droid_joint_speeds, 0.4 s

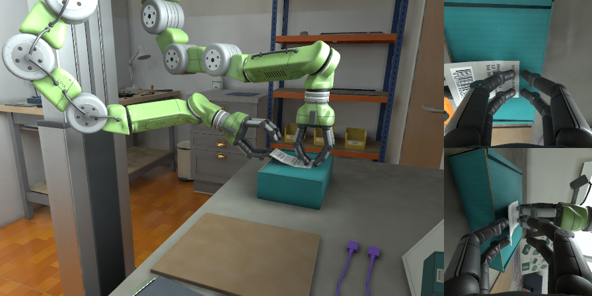R joints -49 -36 62 69 -44 -65 87, 524 30 962, 94 -3 -34, 34 -1 94, 29, tips 19 -23 146, 18 22 147, -18 22 147, -18 -22 146. L joints -17 35 42 19 40 -118 -125, 634 26 938, 1 0 -100, 100 -4 1, 8, tips 18 12 147, 18 -12 147, -18 -11 146, -18 12 147. Torso joints 742. Base. Camera 714 -808 1189, -36 89 -27, 93 38 1

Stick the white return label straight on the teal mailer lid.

[0.27, -0.49, 0.12, 0.34, 0.29, 0.19, -0.35, 0.77, 0.000, 0.000, 0.000, 0.000, 0.000, 0.000, 0.000, 0.000, 0.000, 0.000, 0.000, 0.000, 0.00, -0.01, 0.01, 0.00, 0.00, -0.01, 0.00, 0.91, 0.000, 0.000, 0.000, 0.000, 0.000, 0.000, 0.000, 0.000, 0.000, 0.000, 0.000, 0.000, 0.000, 0.000, 0.000, 0.000]
